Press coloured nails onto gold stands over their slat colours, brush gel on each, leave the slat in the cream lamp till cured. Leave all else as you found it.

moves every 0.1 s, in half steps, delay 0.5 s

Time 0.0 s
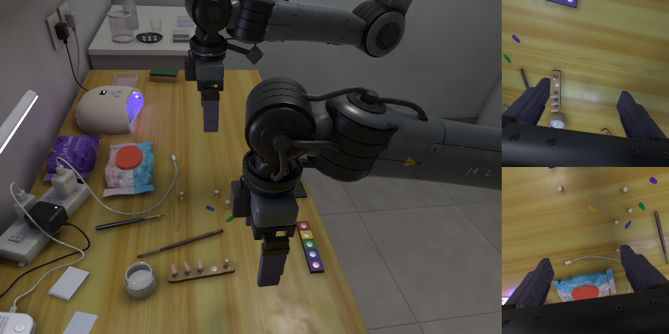C539 R485593403500600500515500401094e570550431 L510599322500600500515500401094e600553317

hold
B500504500
B500513500
B501526500
B502538500
B502548499
B502555499
B502560500
B502562500
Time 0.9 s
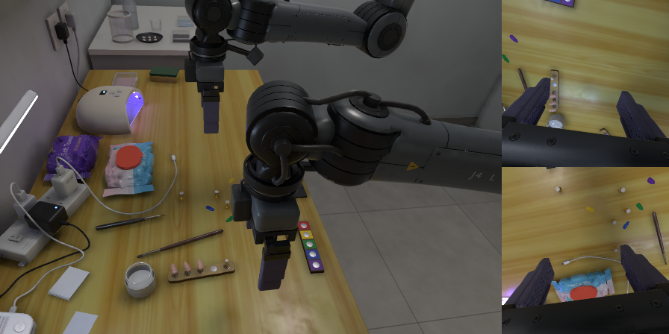C539 R485593400500600500515500401094e570550429 L511599319500600500515500401094e601553315

B502561499
B502557499
B502550499
B502541500
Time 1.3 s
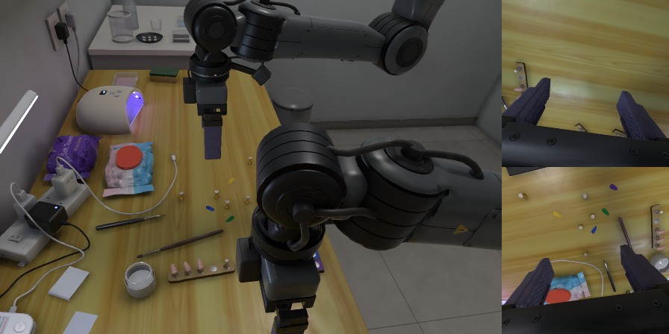C539 R488593378500600500515500401094e573550409 L513599297500600500515500401094e603553295

B501531500
B500519500
hold
hold
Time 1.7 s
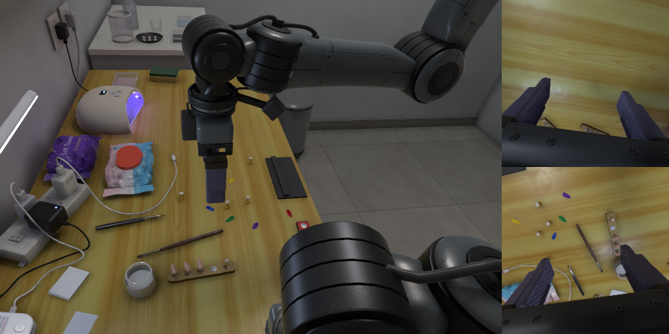C539 R491593351500600500515500401094e576550382 L516599270500600500515500401094e606553268

hold
hold
hold
hold
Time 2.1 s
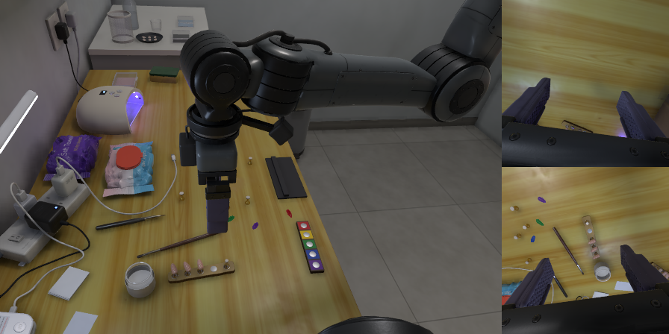C539 R492593338500600500515500401094e578550368 L518599257500600500515500401094e608553253

hold
hold
R495496498501500502500
R482488495501498508500
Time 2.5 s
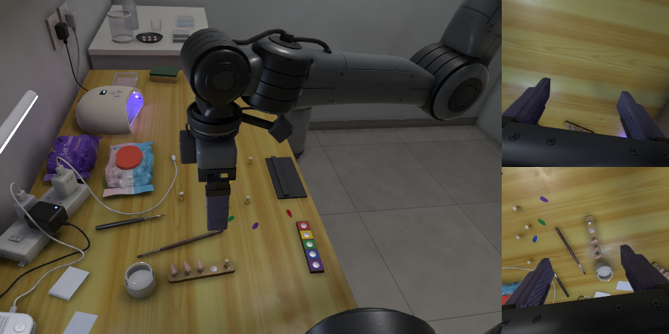C539 R492593340500600500515500401094e578550368 L517599259500600500515500401094e608553254

R466476489503498516500
R455464483506498524500
R443452475507496530500
R436442465505494535500
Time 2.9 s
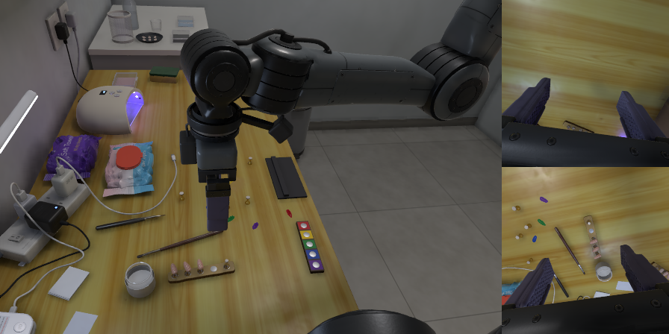C539 R492593340500600500515500401094e578550368 L518599259500600500515500401094e608553254

R434432455503490540500
R438426444500488544500
R447426436498486545500
R461430428495482544500e446468546
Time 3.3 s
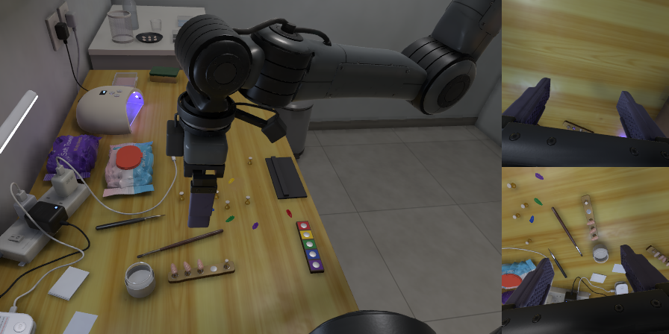C539 R484587336486599503516506401094e574550371 L518599258500600500515500401094e608553254

R479442424491476539500e443462554
R499458428490472533500e446458557
R520480436489470525500e450454560
R539506450489470514500e455448562
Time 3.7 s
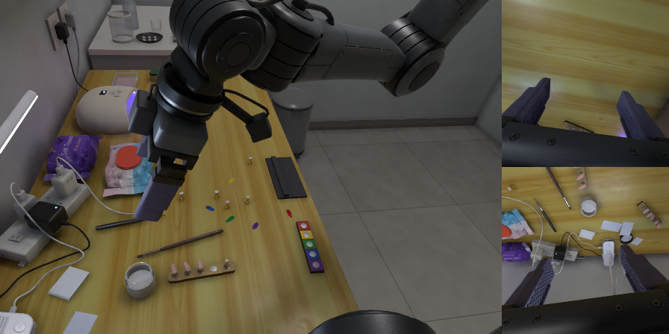C539 R471574327459591503520513403094e564546378 L517599259500600500515500401094e608553254

R555532471492470501500e460442564
R567554499496472491500e465438564
R575572530498478481500e473438567
R581584560503486472500e479436566
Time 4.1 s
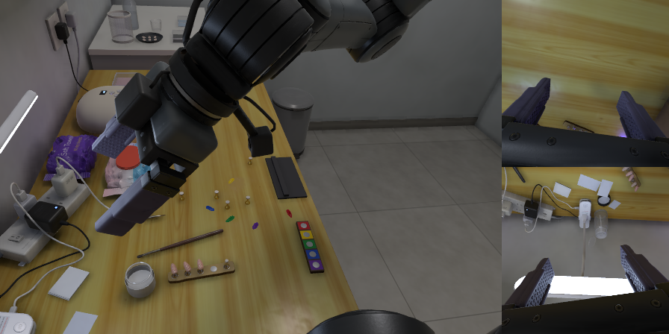C539 R467560309433573488534516407094e551537389 L517599259500600500515500401094e608553254

R585590587506494464500e484434562
R586588610511500460500e490436561
R587578627514508459500e497440556
R588568634514514459500e503442551
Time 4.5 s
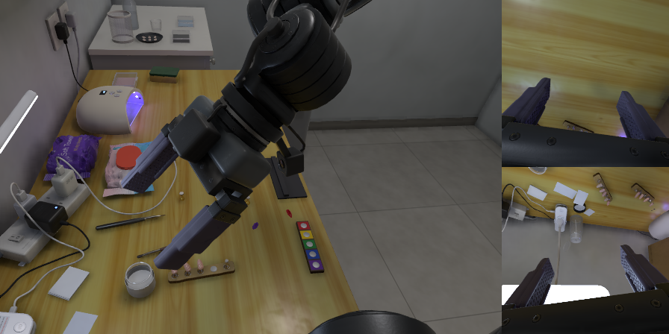C539 R480568305437572471552511416094e542524404 L517599258500600500515500401094e608553254

R587554632515518460500e508446547
R583542627516522462500e511454539
R576530617518522466500e511462535
R569520601516520471500e510468528
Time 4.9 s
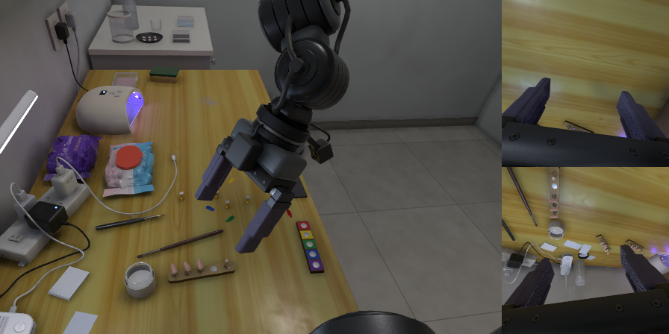C539 R498587326459587474556501417094e538510418 L517599259500600500515500401094e608553254

R559512583514518476500e510474522
R547506562512516482500e509484516
R531504541508512488500e504488509
R519502522504506494500
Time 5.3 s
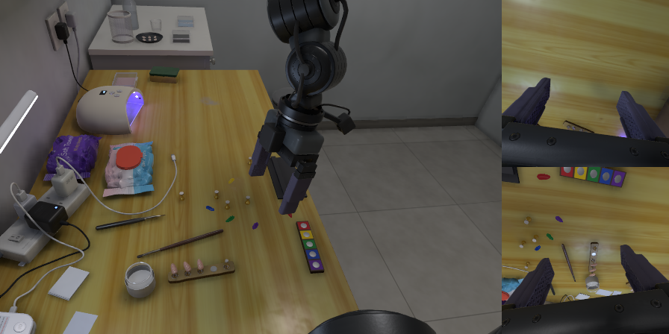C539 R517598355483598488543497410094e540499429 L517599259500600500515500401094e608553254

hold
R500500500
hold
hold
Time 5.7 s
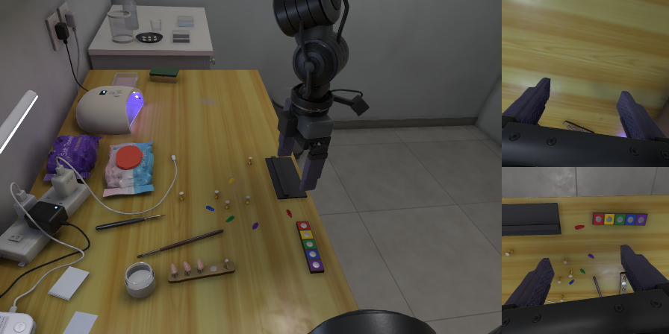C539 R528601370497600498531499405094e543493435 L518599259500600500515500401094e608553254

R500518500502500499460 L498488501499500507500
R500536500502500499460 L497476499498500514500
R502546499499500498460 L498472496498500514500
R501544502 L497474499498500514500
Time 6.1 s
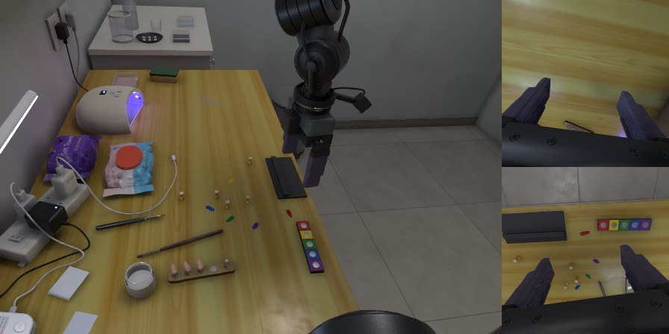C539 R530601373500600500529500404094e544492435 L517599258500600500515500401094e608553254

R499528503500500500460 L496484502
R500508500501500502460
R500500500500500500472
R500500500500500500500
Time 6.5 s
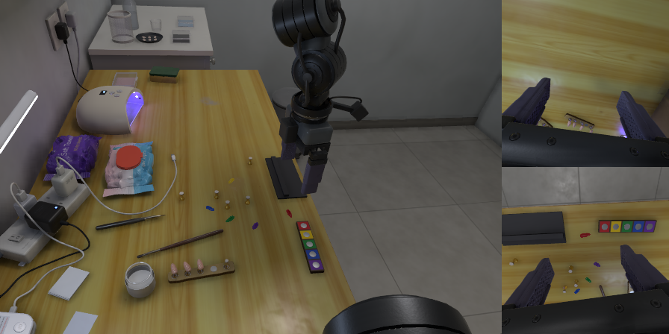C539 R530606373500600500529500404094e543494434 L517595258493600499515500401094e610553252

hold
hold
hold
R500504500 L500504500
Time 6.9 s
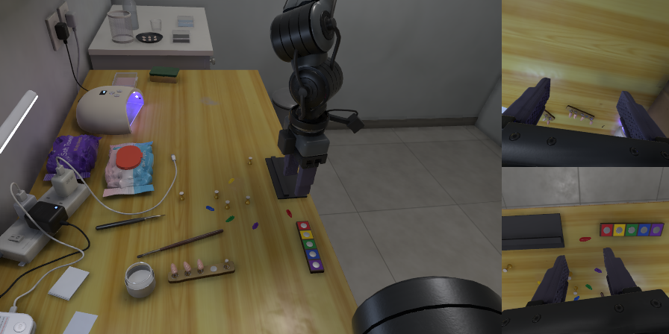C539 R530611373500600500529500404050e543497432 L517592258488599498515500401094e612553251

R500518500e497514499 L500516500e501516502
R500534500e497530499 L500534500e501534502
R500544500e500542500 L502546499e502542499
R500548500e501544497 L500548500e502540499
R500546500e499542498 L500546500e503540501
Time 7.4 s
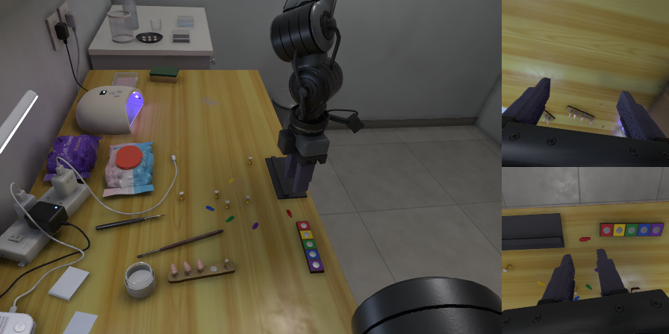C539 R530611373500600500529500404033e543497432 L517593258488599498515500401094e612553251

R500536500e501538502 L500536500e500540500
R500522500e501530506 L500522500e499536498
hold
hold
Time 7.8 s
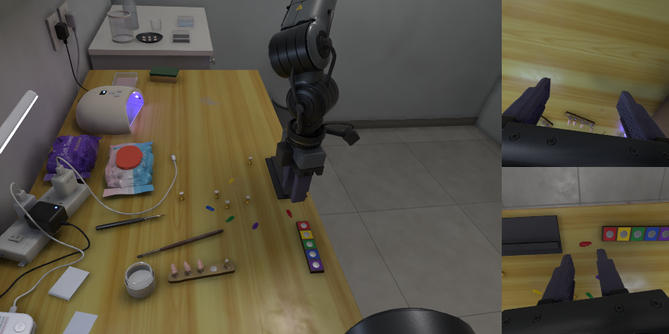C539 R530620373500600500529500404033e542503432 L517601258488599498515500401094e612559251

hold
hold
hold
R498518501
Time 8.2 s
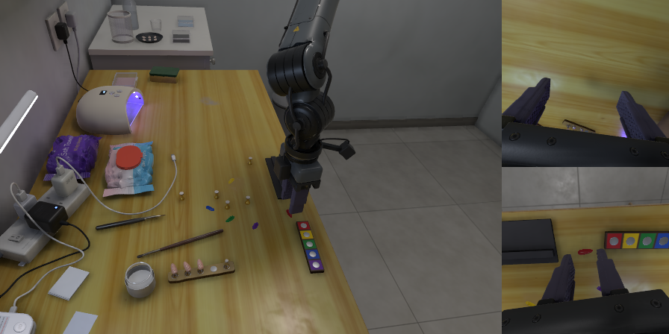C539 R531626373500600500529500404033e542512432 L517608258488599498515500401094e612568251

R496536500
R499534498
R500522500498500501500
R501514502
R500508500
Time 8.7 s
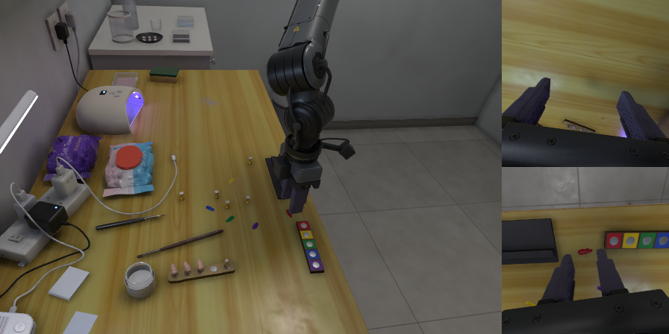C539 R530626373500600500529500404033e542512432 L517607258488599498515500401094e612568251

R499504498
hold
hold
R499504498500500500486
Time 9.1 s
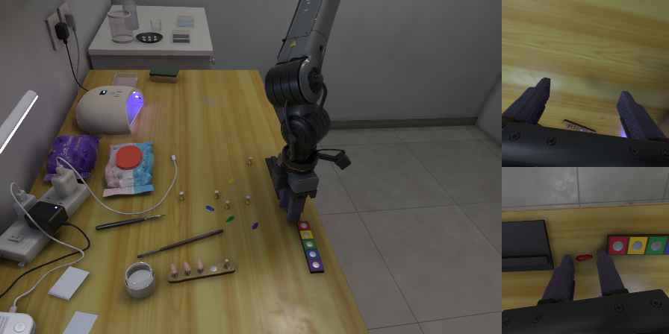C539 R530632373500600500529500404033e542515430 L517607258488599498515500401094e612568251

hold
hold
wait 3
R502498499500500500494
R502484499
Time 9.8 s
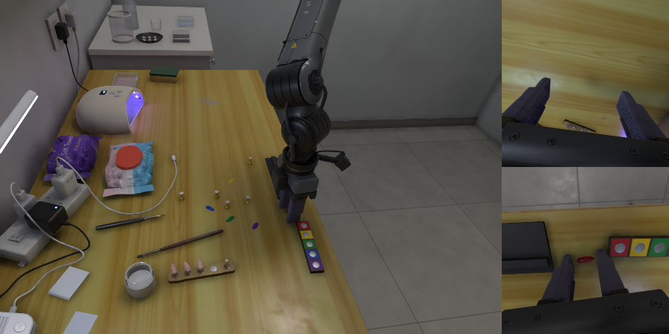C539 R530633374500600500529500404033e543516430 L517608258488599498515500401094e612568251

R496466506500490500500
R488456518500474500500
R478462545500462500500
R464480575500452500500e518456536
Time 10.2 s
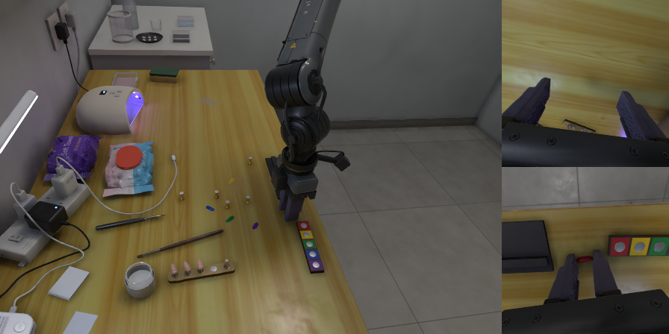C539 R530633373500600500529500404023e542516430 L517608258488599498515500401094e612568251

R455492597500448500500
R449498602500446500500
R451500601500446500500
R450500599500446500500
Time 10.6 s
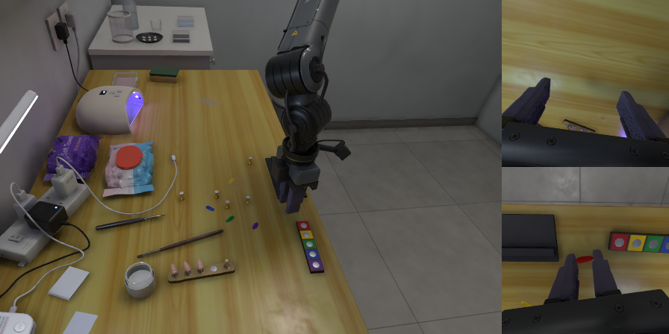C539 R529627375500600500538500407023e543512433 L517607258488599498515500401094e612568251

R456500588500450500500
R467500567500458500500e499486503
R479500542501472502500
R492500517
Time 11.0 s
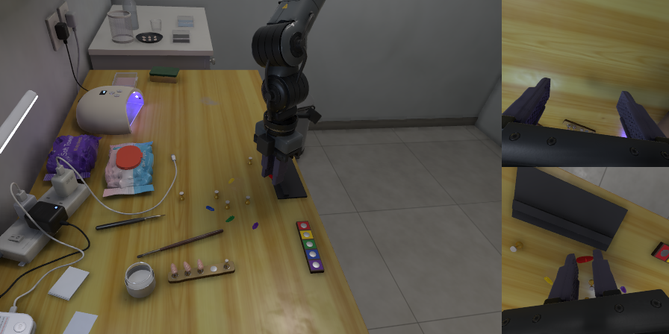C539 R520624395500600500570500429023e548504441 L517607258488599498515500401094e612569251

R499502503502498499500
hold
R499500498
R502504499
